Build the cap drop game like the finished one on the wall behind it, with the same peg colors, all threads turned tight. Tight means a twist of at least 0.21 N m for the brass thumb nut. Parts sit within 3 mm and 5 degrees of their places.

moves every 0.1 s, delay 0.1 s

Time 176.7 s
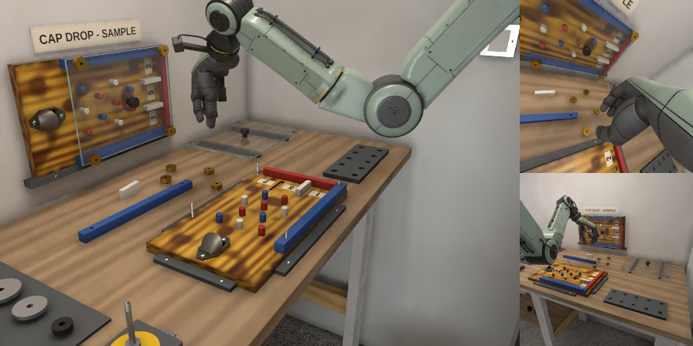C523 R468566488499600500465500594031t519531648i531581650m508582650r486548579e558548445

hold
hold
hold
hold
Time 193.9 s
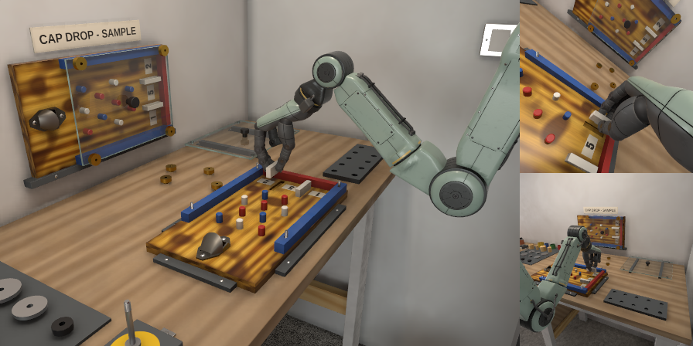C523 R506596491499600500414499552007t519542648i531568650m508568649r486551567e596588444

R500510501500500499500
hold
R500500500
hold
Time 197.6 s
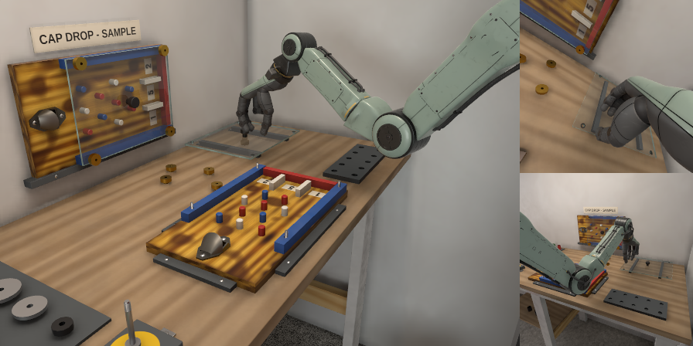C523 R493590551499600499424500565036t519528648i531583650m508584650r486548580e573569479

R489500549501504500500
R489500548501504500500
R489500544502504500500
R491502537502503500500
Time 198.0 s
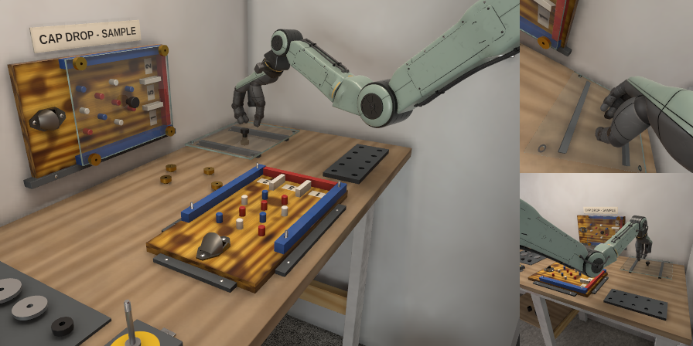C523 R489590573500600498428501569036t519528648i531583650m508584650r486548580e566556492

R494507527501502500500
R496509517
R498506507501501501500
hold
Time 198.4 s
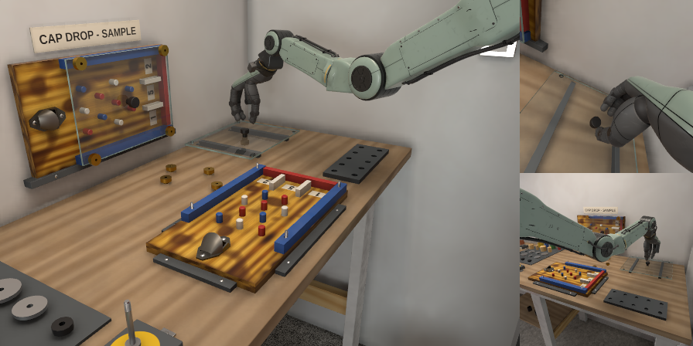C523 R486592585501600499430502571036t519528648i531583650m508584650r486548580e563544500

hold
R500500500501500500500
R499504499
R498511497
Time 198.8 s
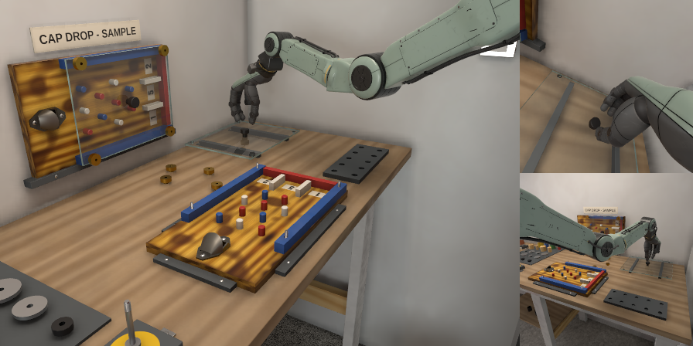C523 R486593586500600500430500572036t519528648i531583650m508584650r486548580e563545500

R498518496
R498519498
R499518499
R500513500
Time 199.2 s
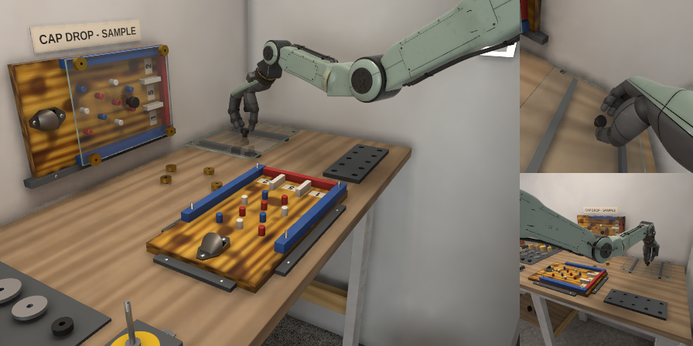C523 R485599585500600500430500572036t519528648i531583650m508584650r486548580e563546499

R500508500
hold
hold
Ri500499500m500499500
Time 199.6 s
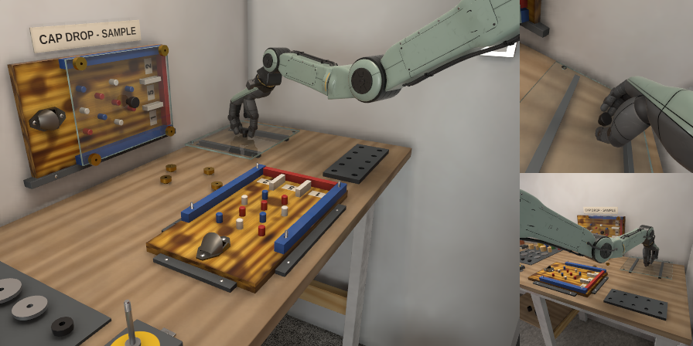C523 R485603585500600500430500572036t519528648i531583650m508584650r486548580e563546499

Rt500504500i500496500m500495500
Ri500495500m500495500
Rt500504500i500495500m500495500
Rt500503500i500495500m500495500
Rt500503500i500495500m500495500
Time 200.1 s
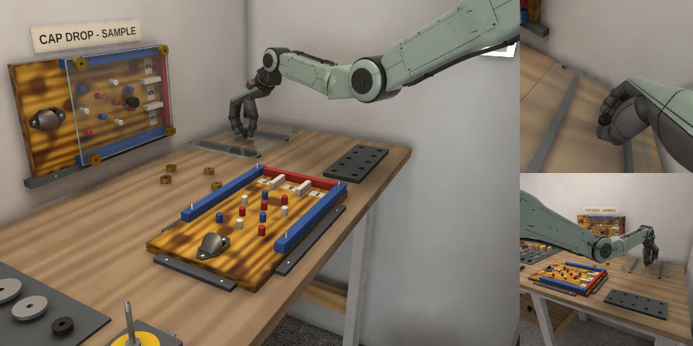C523 R485603585500600500430500572027t519532648i531579650m508579650r486548580e563546499

Rt500503500i500495500m500495500
Rt500498500i500495500m500495500
Rt500504499i500498499m500498499
Rt501511497i499496498m500496497r500500497
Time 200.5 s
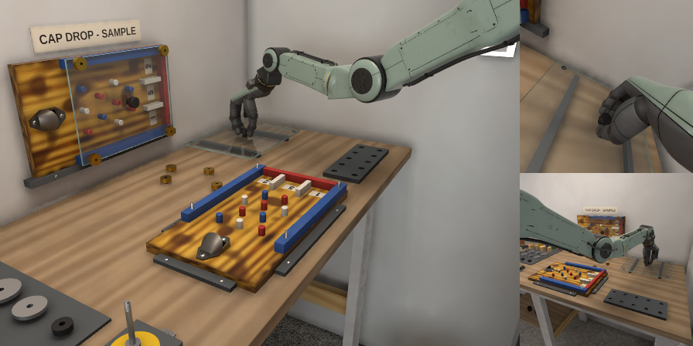C523 R485603585500600500430500572022t519532649i531574650m508573651r486548580e563546499

Rt502518496i499495498m500495497r500500496
Rt502516496i499494498
R500500500i499493498m499493497r500500496
hold
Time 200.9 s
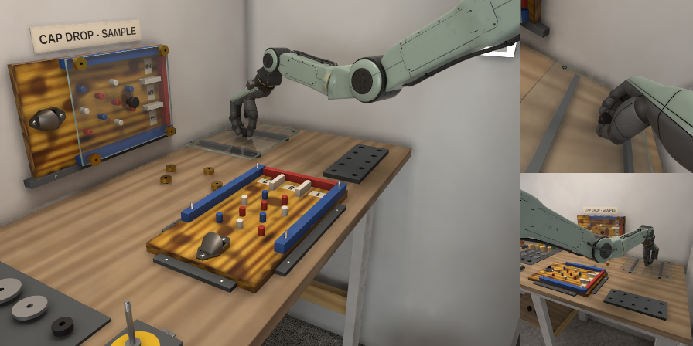C523 R485603584500600500430500572020t520535648i531574650m508574650r486548576e563546499

Rr500500497
R500499500r500501497
R500491500
R500479500r500501497
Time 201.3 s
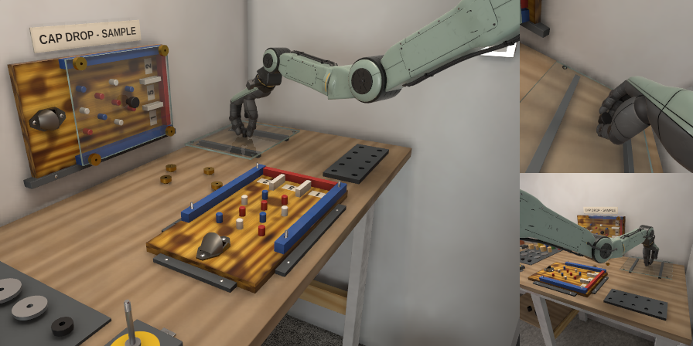C523 R485603584500600500430501572020t519535648i531574650m508573649r486549572e563546499

R501468493
R503463482r500501498
R505472469
R505485461t501515496r500502498
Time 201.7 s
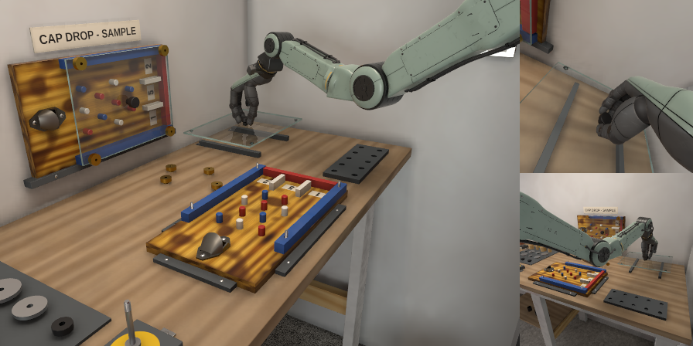C523 R486590579500600500430500572019t520535648i531574650m507573649r486550569e563549497

R506495455
R506497450
R507498447
R508499446
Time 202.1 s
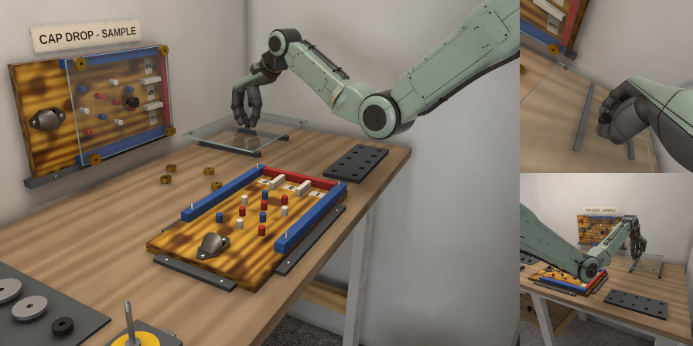C523 R488588559500600501430499572019t520535648i531574650m507573649r486552567e567562484

R508499447
R507499447
R507499446
R507499446
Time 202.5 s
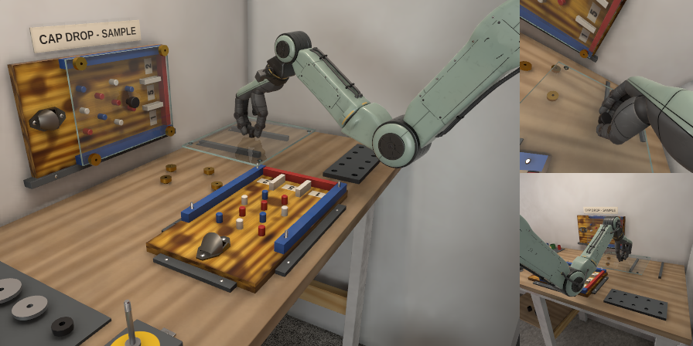C523 R492588536499600501430499572019t520535648i531574650m507573649r486552567e572573470

R507499447
R508499447
R508499447
R507499446
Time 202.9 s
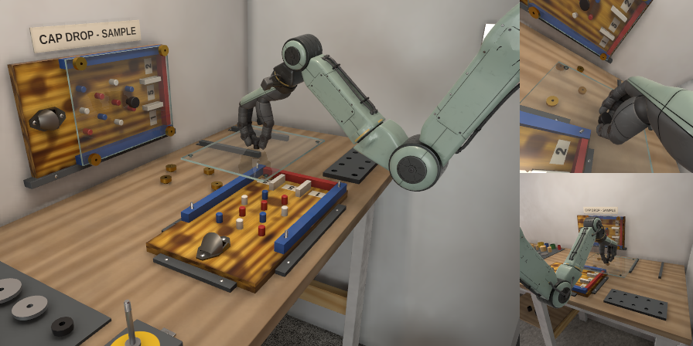C523 R495588513500600501431499572019t520535648i531574650m507573649r486552567e578581457

R507499446t500514496i499492498m500494498
R507499446
R507499447
R507499447
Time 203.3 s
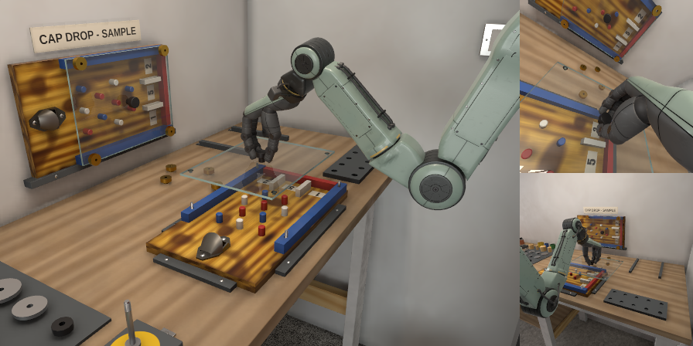C523 R499588489500600501430499572019t519535648i531574650m508574650r486552567e584585446

R507499449
R507499453
R505502464
R502508480
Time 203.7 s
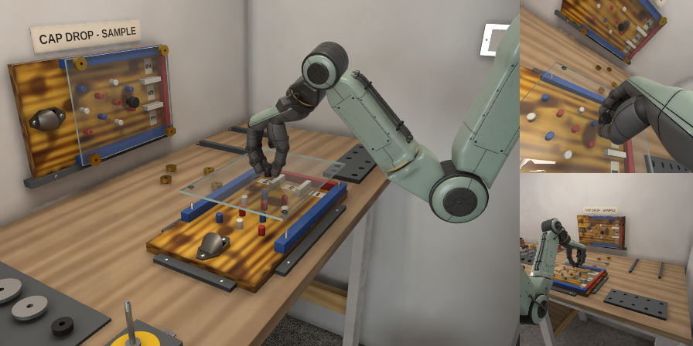C523 R502589468500600501430499572019t519535648i531574650m508574650r486552567e590587438

R501510492
R500505498
R500500500499500500500
hold
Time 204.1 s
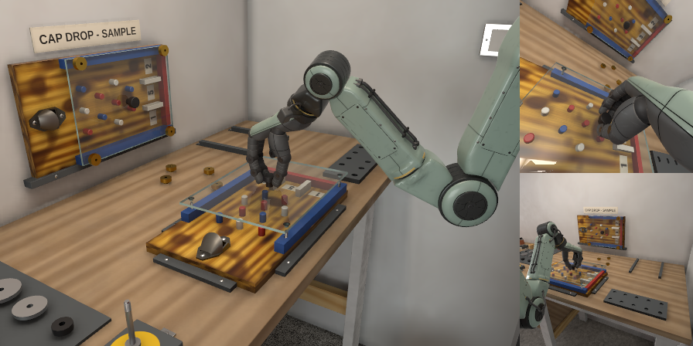C523 R502592465500600500430500572019t519535648i531574650m508574650r486552567e593588436

hold
R501501500500500501500
R501504500500500502500
R501504500500500502500
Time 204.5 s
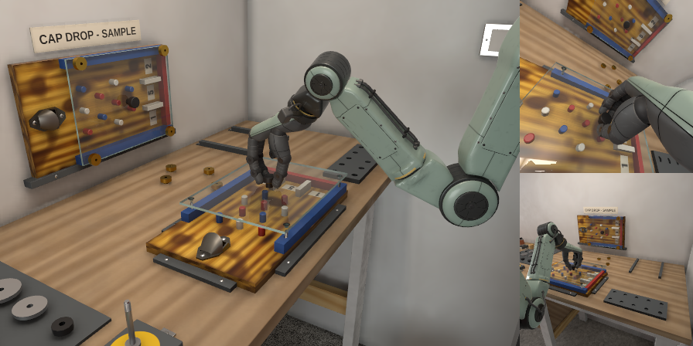C523 R502593465499600499430500572019t519535648i531574650m508574650r486552567e593588436

R501503500
R500502500
R500501500
hold
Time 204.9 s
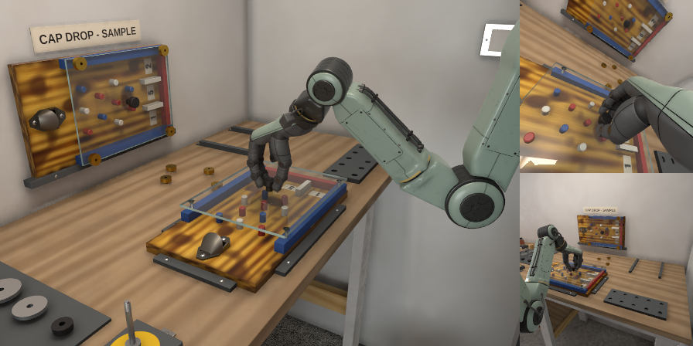C523 R502595465498600499430499572019t519535648i531574650m508574650r486552567e596589436

hold
hold
R500501500
R500503500
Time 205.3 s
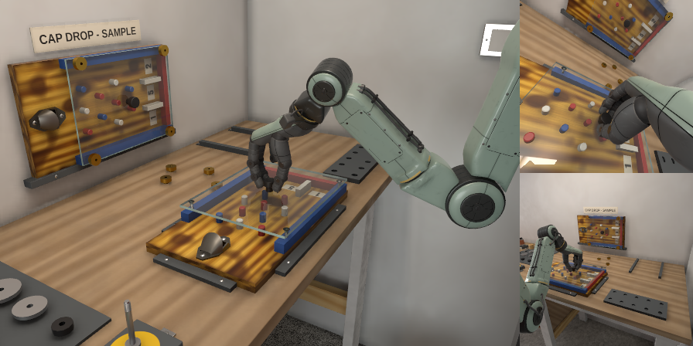C523 R502595465498600499430499572019t519535648i531574650m508574650r486552567e596589436

R501504500
R501504500i498491497
R500502500
hold
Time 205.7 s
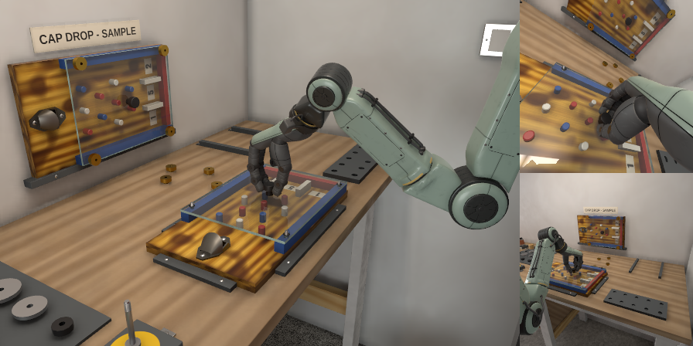C523 R502597465498600499430499572019t519535648i531574650m508574650r486552567e597589435

hold
R500500500t501507499i499496499m500497499
R500499500t501500500i501500500m500499500
Rt500499500i500501500m500501500
hold
Rt500500499i499501500m500501500
Rt500499500i500501500m500502500
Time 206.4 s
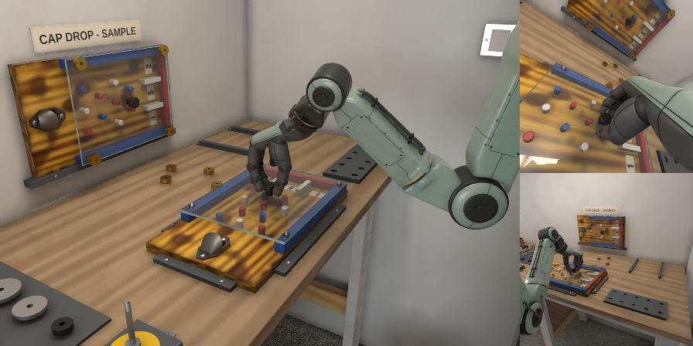C523 R502597465498600499430499572023t519533648i531575650m508575650r486552567e597589435

Rt500495500i500505500m500506500r500500501
R500496500t500498500i500504500m500504500r500499502
R499487502t500495500i500507500m500506500r500498505
R495481507500498500500i500505500m500505500r500499506
R488485519500492500500t501498501r500499507
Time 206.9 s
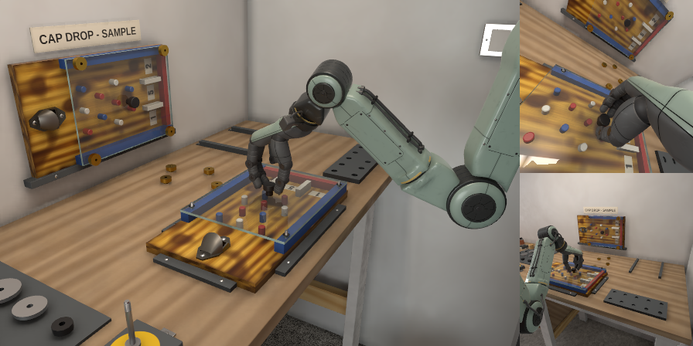C523 R502594465498600499430499572032t519530648i531580650m508580650r486550570e595589436

R480491529500487500500r500499506
R475496535500484499500r500499505
R474499538500483499500t500501500r500499503
R474500539500483500500
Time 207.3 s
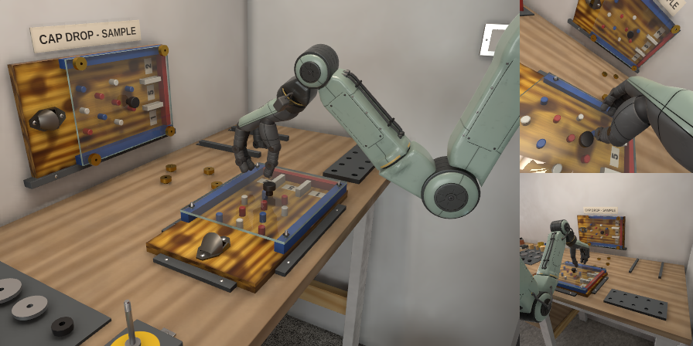C523 R494590476499600499419500559038t520527649i531584650m508584650r486549578e586586442

R474500538501482501500
R474499538501482501500r500500501
R474500538500483501500
R473500538500483501500
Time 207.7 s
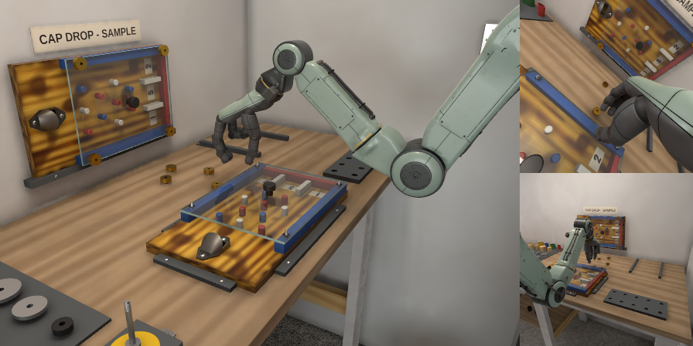C523 R483590493500600499406500535037t519528649i531584650m508585650r487548579e575580454

R473500538501483501500
R474500537501483501500
R476503534501483500500
R478508531501485501500
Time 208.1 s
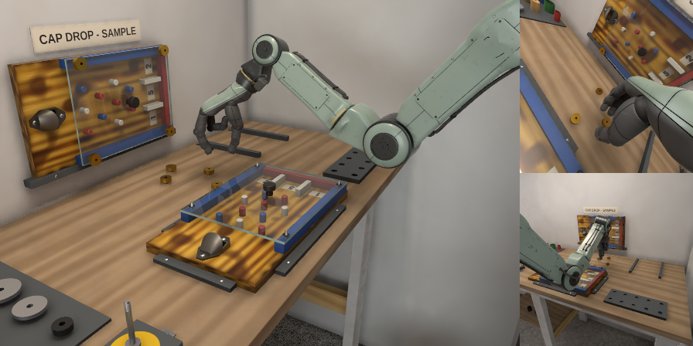C523 R471590510500600499400500509037t519528649i531584650m508585650r486548580e565570468

R482514526500487501500
R488519517500492501500
R494520508
R498513501
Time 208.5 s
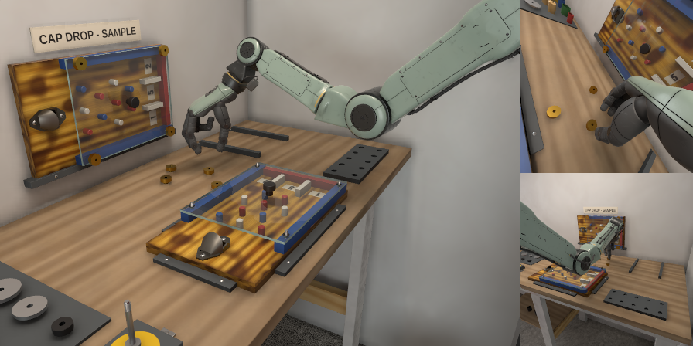C523 R463595521500600499400500490037t519528649i531584650m508585650r486548580e558560478

R500504499
hold
hold
R500509496500501500500
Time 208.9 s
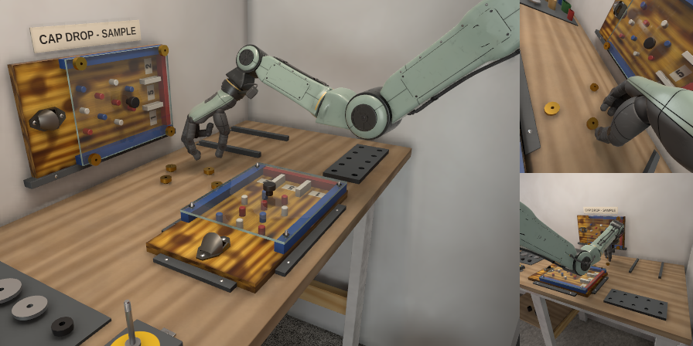C523 R463598522500600500400500490037t519528649i531584650m508585650r486548580e558560478

R501518492500503500500
R502521494500503500500
R501518498500503500500
R500514500
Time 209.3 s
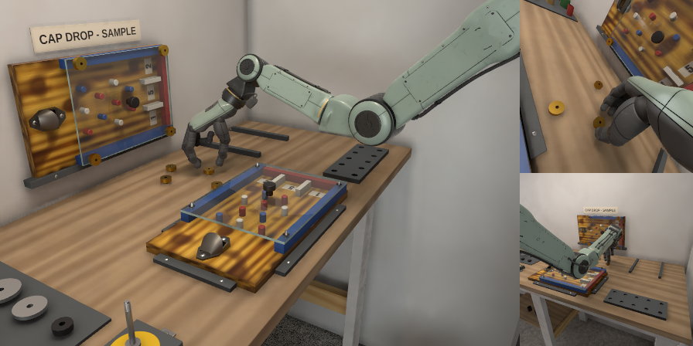C523 R463605519500600500400500493037t519528649i531584650m508585650r486548580e560563475

R500509500t500503500i500497500m501498500
R500504500t500506500i500494500m501494500
Ri500494500
Rt500506500i500494500m500494500
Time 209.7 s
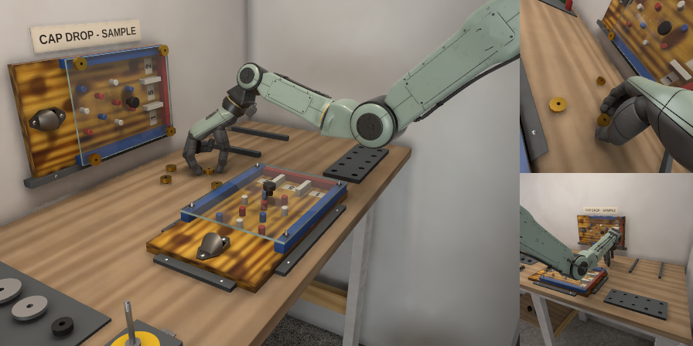C523 R463609519500600500400500495033t519530649i531581650m508582650r486548580e560564475

Rt500506500i500494500m500494500
Ri500494500m500494500
R500502500t500502499i500499499m500494499
R500502500t500507498i499497499m499498499r500500499
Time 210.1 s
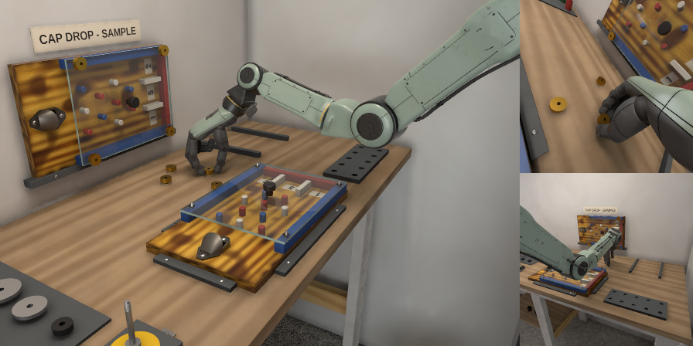C523 R463609519500600500400500495022t520534650i531575651m509575651r486548580e560564475

Rt501512497i499495499m499497498r500500497
Rt501516496i499493498m499495497r500500496
hold
R500499500t501515496i499493498m500494498r500500497
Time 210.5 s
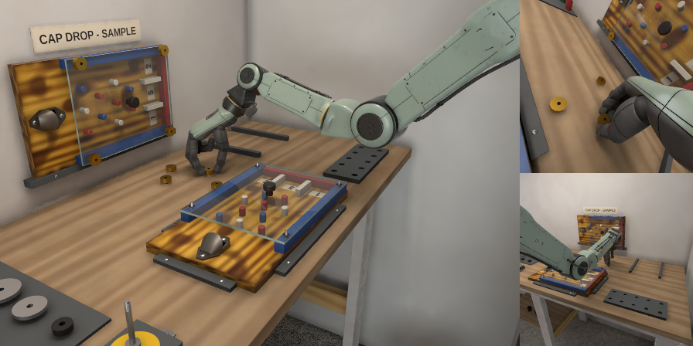C523 R463609519500600500400500495021t519535649i531574650m508575650r486548577e560564475

R500490500r500500497
R502478499r500500497
R509468497500497500500m500493497r500501497
R517464494500492500500r500501497
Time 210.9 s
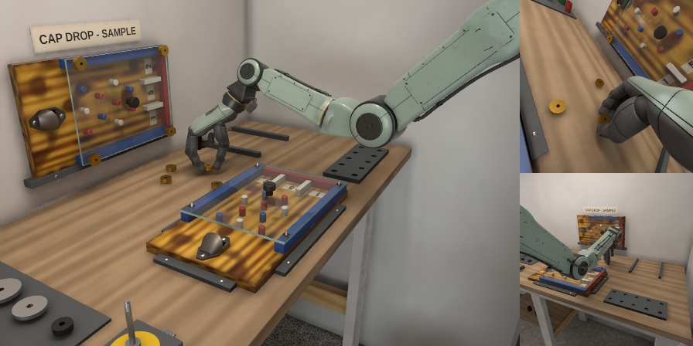C523 R463604519500600500400500495020t519536649i531574650m508575650r487549573e560564475

R528470490500487500500
R538480486500484500500r500501497
R544490483499482499500
R546496483499482499500
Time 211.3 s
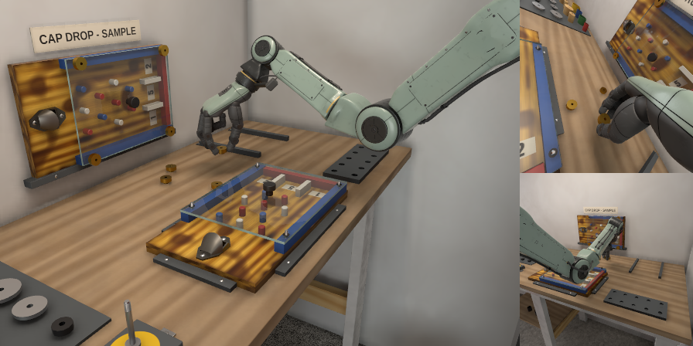C523 R475592515499600501402499478020t519535649i531574650m508575650r486550570e565567475

R543500484499483499500r500501498
R536502486499485499500
R523507491499491499500
R510512496499496499500
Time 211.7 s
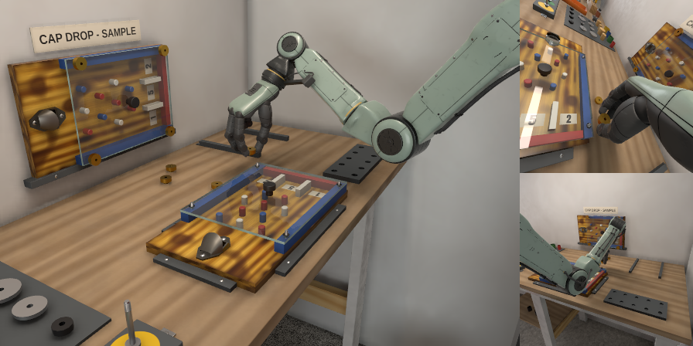C523 R493591508499600501411499455020t519535649i531574650m508575650r486551567e573573473

R503510499
hold
hold
hold
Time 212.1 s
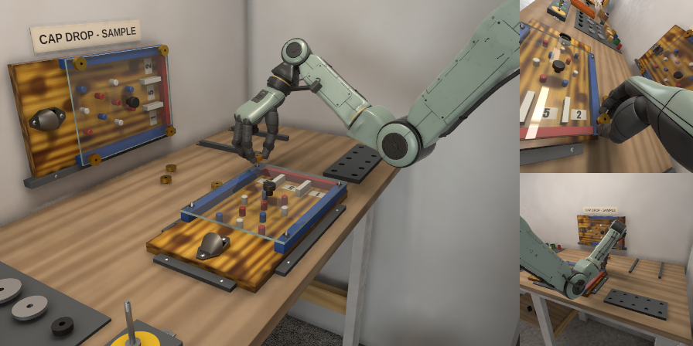C523 R495595507499600500413499452020t519535649i531574650m508575650r486551567e575574472

R500500499498500500500
R500501499497500499500
R500502500
R500502500
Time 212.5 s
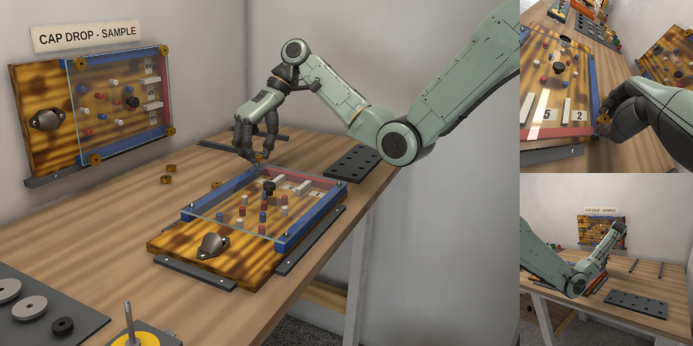C523 R496595507500600497413499452020t519535649i531574650m508575650r486551567e575574473

R500503500
R500504500
R500503500
R500503500
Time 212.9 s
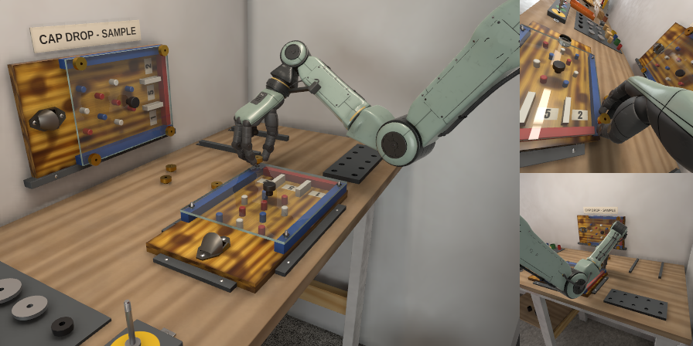C523 R495596507500600497413499452020t519535649i531574650m508575650r486551567e575574473

hold
hold
hold
R500500500
R500501500500501500500
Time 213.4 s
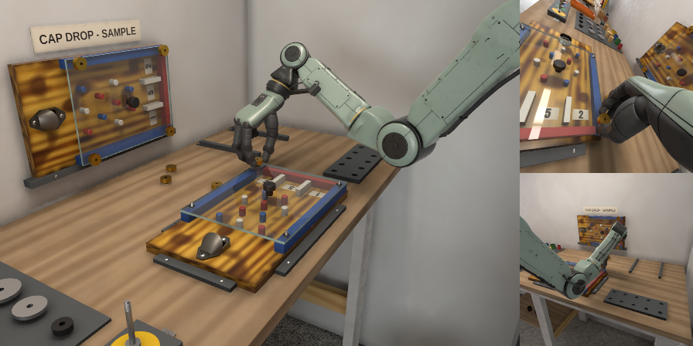C523 R495597507500600497413499452020t519535649i531574650m508575650r486551567e575574472

R500501500500508500500t502514497i498492498r500501500
R500501500500516500500
R501501500500519500500
R501501500500519500500
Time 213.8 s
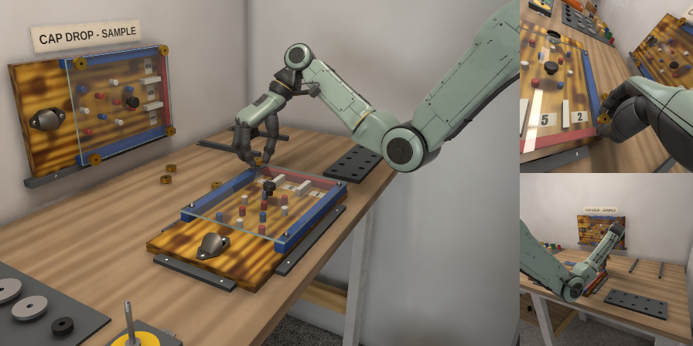C523 R495597507500600497406499466020t519535649i531574651m508575650r486552567e577576470

R500501500500519500500
R500501500500518500500t501511497i499494498m499495498
R501501500501511500500t500504499i500498499m500498499
R500500500501504500500t500499500i500501500m500501500
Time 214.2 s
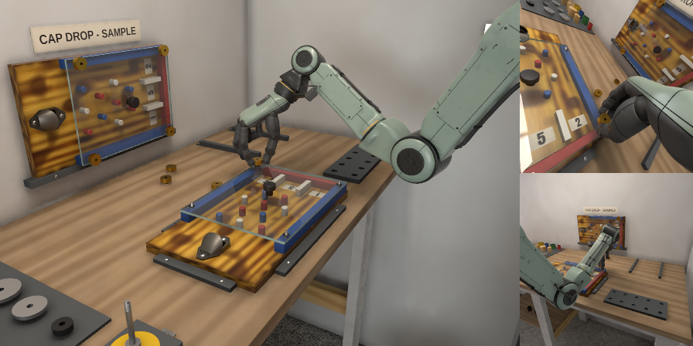C523 R496597507499600497400499492020t519535649i531574651m508575650r486552567e581580464

R500500500
Ri500501500m500501500
Rt500499500i500501500
Rt500497500i500503500m500503500
Rt501493500i499509500m500507500r500498503
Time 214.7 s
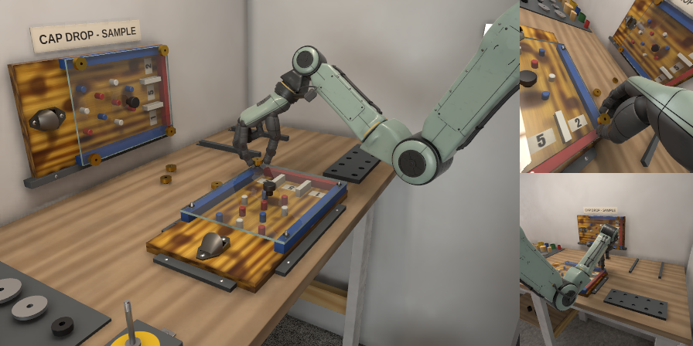C523 R496597507499600498400499494025t519533649i531576651m508577650r486552567e582580463

Rm500507500r500497507
Rt500497500i500505500m500504500r500497508
Rr500498508
R499500500t500501499i501499499
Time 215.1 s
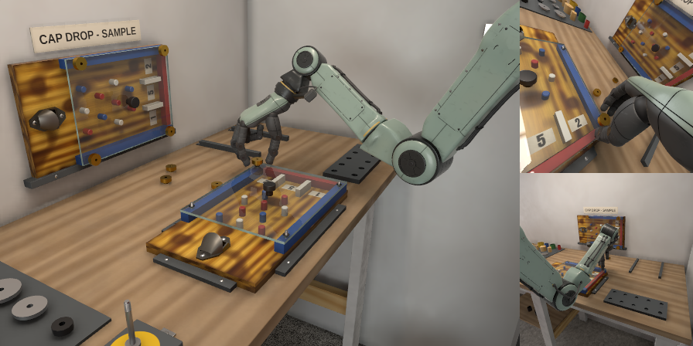C523 R496597507499600498400499494038t520527649i530584651m508584650r487549575e582580463

R495500500501500501500i500499499r500500504
R490500498502500502500t500501500
R488500490502500502500
R487500484
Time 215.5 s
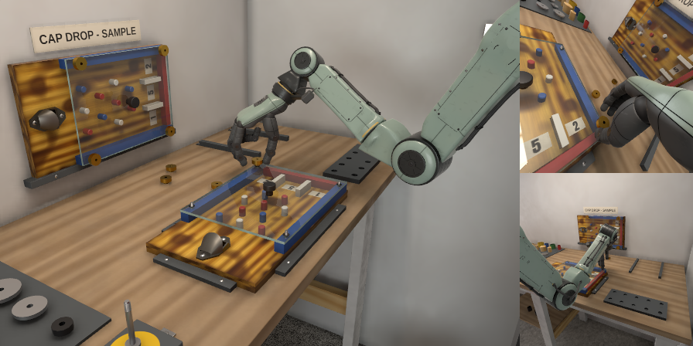C523 R493597506497600499400497494040t519524649i531583650m508584650r486548579e581580463

R482500488t501506499
R477500497t501508499
R480500509t499510498
R487500519t496509498
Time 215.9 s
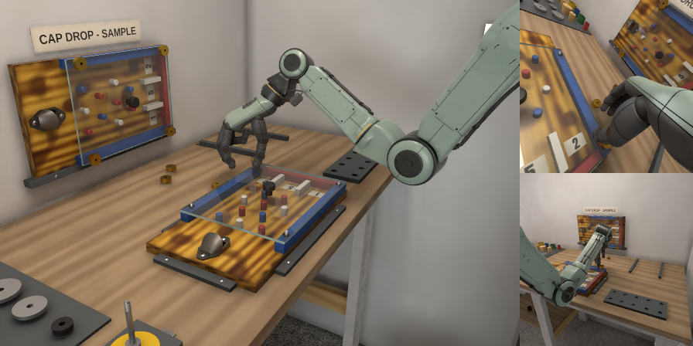C523 R485597502497600500400497494039t524526649i531583650m508584650r486548580e578579462

R500500524t494505499
R512500521t493500500
R520500511t494496501
R523501499t496492501
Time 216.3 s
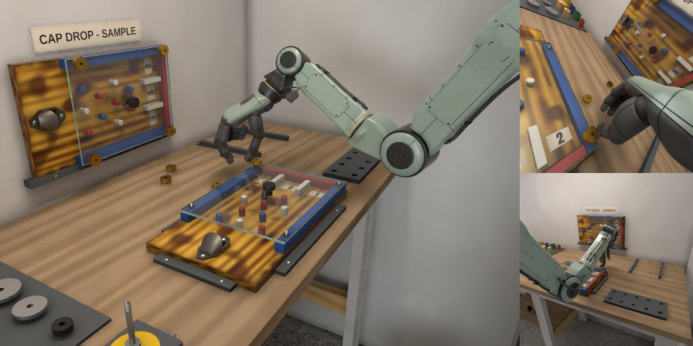C523 R486597510497600500400497494027t518538647i531583650m508584650r486548580e576577466

R519501488t500490502
R511501480t503489502
R497501477t507493502
R486501481t509498501
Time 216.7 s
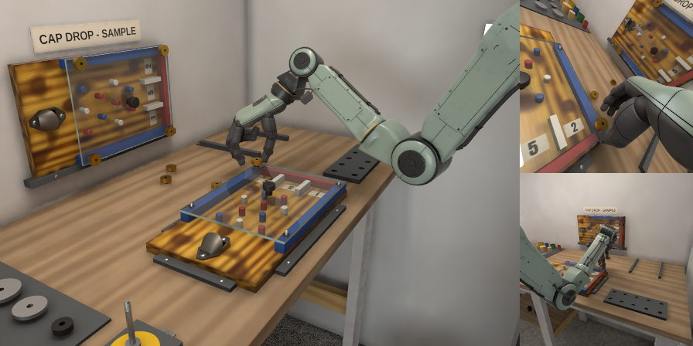C523 R492597506497600500400497494040t512524648i531583650m508584650r486548580e581580463

R479501492t509504500
R477500504t505509500
R484500515t501511499
R494499523t496510499
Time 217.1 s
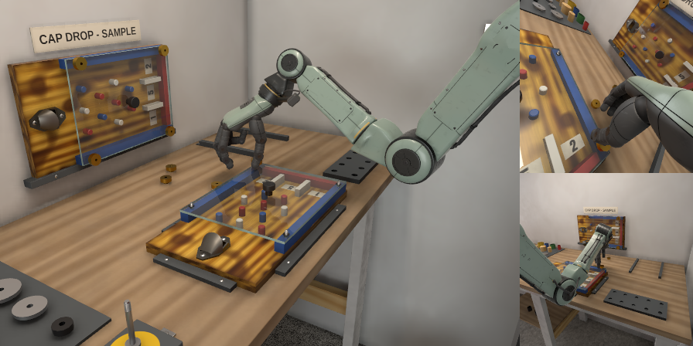C523 R484597503497600500400497493041t527524650i531583650m508584650r486548580e577579462

R507500523t493505499
R518501517t491499500
R523502505t492494501
R522501492t495490502
